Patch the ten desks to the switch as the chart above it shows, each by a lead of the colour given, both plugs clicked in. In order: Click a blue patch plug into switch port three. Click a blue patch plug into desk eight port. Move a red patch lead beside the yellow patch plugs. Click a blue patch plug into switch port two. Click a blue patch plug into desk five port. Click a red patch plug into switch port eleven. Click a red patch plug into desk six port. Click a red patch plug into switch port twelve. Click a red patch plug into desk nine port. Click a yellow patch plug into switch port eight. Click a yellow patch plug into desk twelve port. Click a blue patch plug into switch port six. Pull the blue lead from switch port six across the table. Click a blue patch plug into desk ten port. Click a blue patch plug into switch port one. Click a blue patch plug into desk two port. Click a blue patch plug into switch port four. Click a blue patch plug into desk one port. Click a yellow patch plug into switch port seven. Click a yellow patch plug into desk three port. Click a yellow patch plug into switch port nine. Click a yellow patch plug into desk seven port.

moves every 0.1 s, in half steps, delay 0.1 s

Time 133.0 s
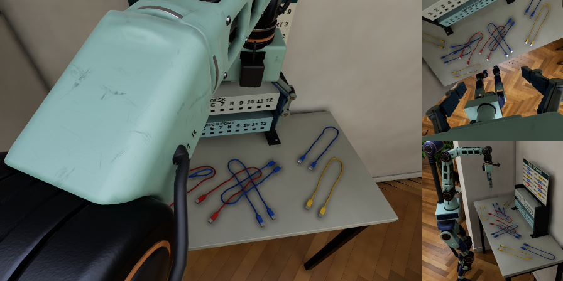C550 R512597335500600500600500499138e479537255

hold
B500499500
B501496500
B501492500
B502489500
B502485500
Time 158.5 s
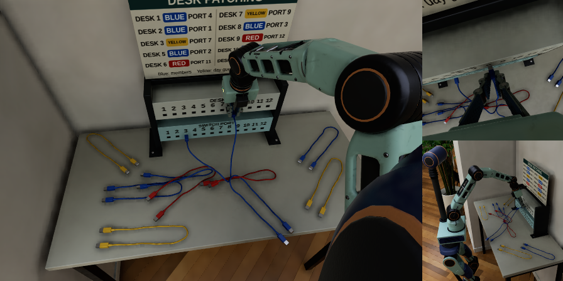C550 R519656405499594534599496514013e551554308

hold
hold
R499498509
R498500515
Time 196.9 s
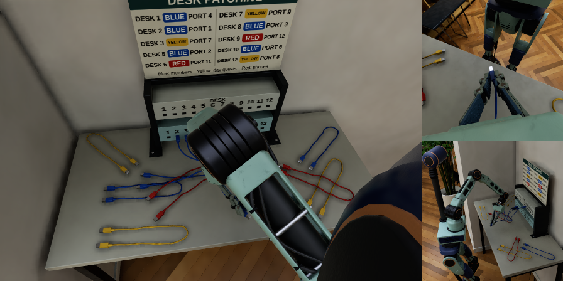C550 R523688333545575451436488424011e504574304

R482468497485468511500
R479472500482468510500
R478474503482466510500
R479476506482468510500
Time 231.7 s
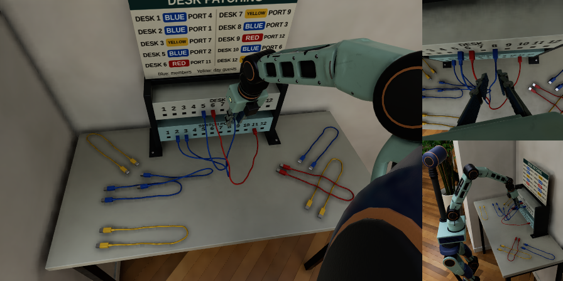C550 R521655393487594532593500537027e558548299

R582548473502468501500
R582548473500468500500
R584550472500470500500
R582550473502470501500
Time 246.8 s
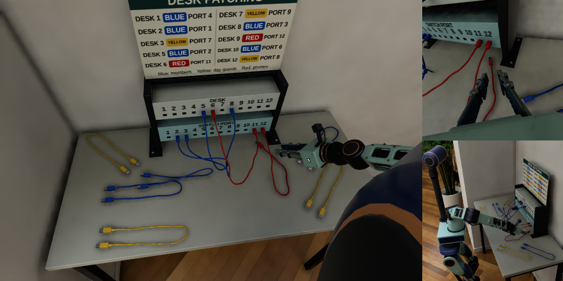C550 R567693393452567557577500564027e634591292

hold
R500500500
hold
hold
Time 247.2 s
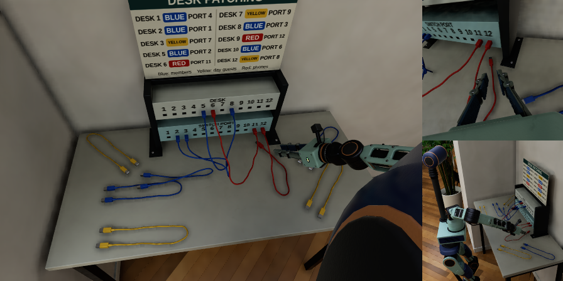C550 R567693392452567557577500564027e634591292

R491512511
R480526525
R473532534500498500500
R471530536
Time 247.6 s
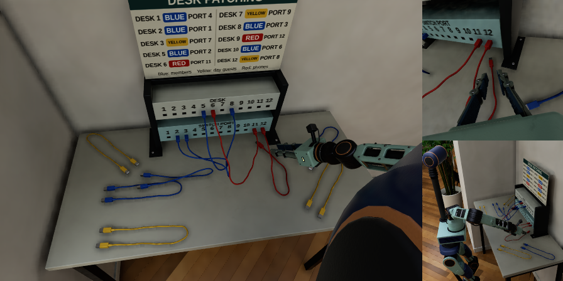C550 R564697396452567557576500564027e633593296

R471528536
R471526536
R474522531
R477518526
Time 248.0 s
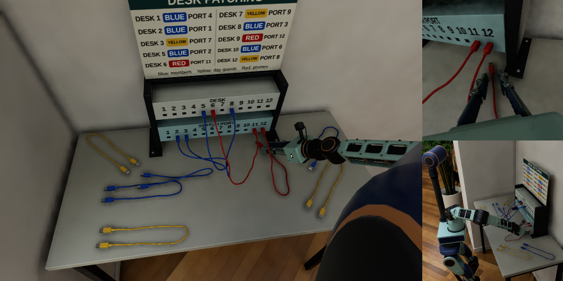C550 R558703404451567557576500565027e629599306

R483512520
R490508514
hold
hold
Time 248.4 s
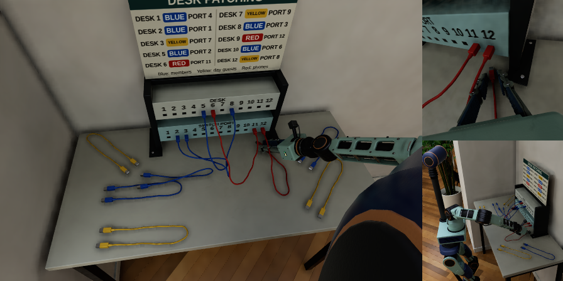C550 R555705408451567557576500565027e625602312

R499504502500500500473
hold
hold
R500504500
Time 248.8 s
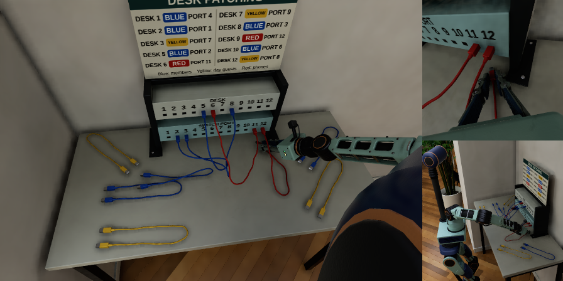C550 R554705408451567556576501565014e625602312

hold
hold
hold
hold
R514494483
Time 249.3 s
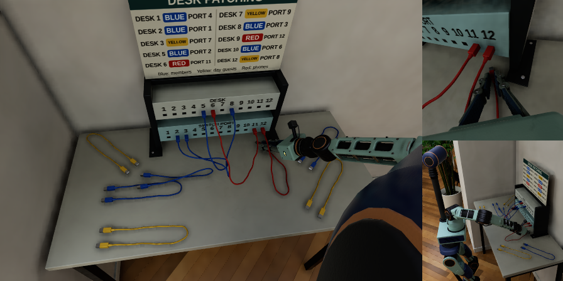C550 R554705408451566557576500565013e625602312

R529480466499500498500
R544460451499502498500
R547448442500506500500
R543438441501514502500
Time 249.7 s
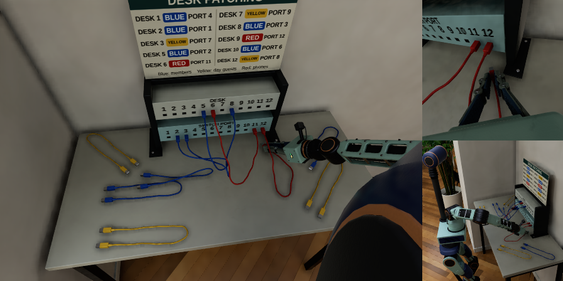C550 R560701401453567557577500564013e629596305

R534424446501522502500
R518412457500526500500
R504406465498528501500
R494404475498528501500
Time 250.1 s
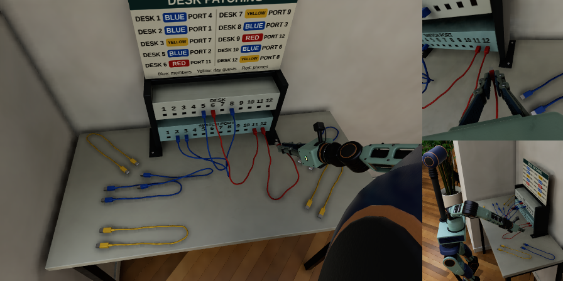C550 R568682389464567565587500549013e623571287

R483402480500528500500
R461412489498526499500e382398471
R439426500496526499500
R420446512496526501500
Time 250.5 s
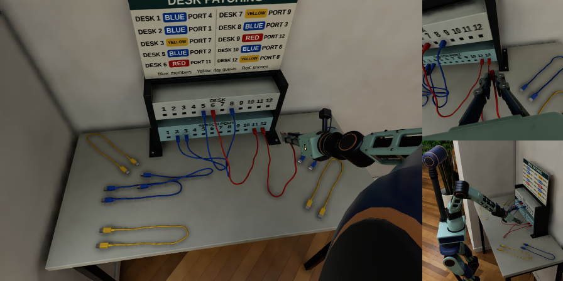C550 R564664385477568570595500532013e606553281

R412462519500524500500e369456515
R405472525504518501500e403480524
R406482529506510500500e435498533
R413492535
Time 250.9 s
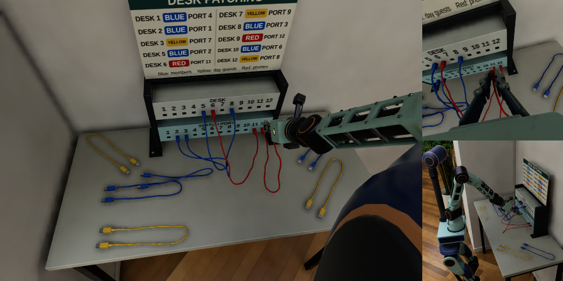C550 R545655388489568573599500515013e578542283

R424502538502500501500
R449510537
R473512534
R489508526
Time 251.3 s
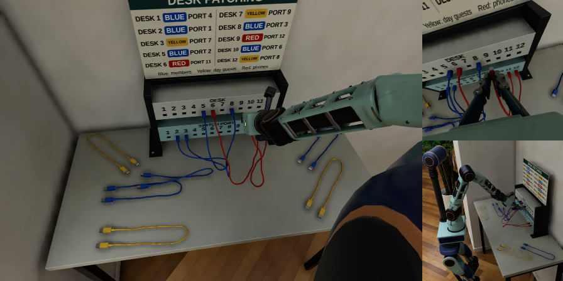C550 R529655396490566574599500513013e571545293

R496504516
R499502509
R500500506
R499500504
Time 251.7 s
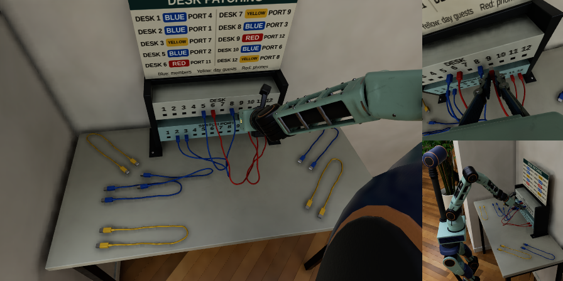C550 R528656401490566574599500514013e571548298

hold
hold
R500500506498500501500
R499502511
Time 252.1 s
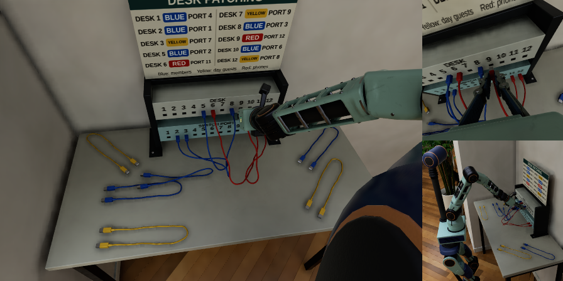C550 R528656401490566574599500514013e571548298

R497502511
R499502509
R500502508
R500502508
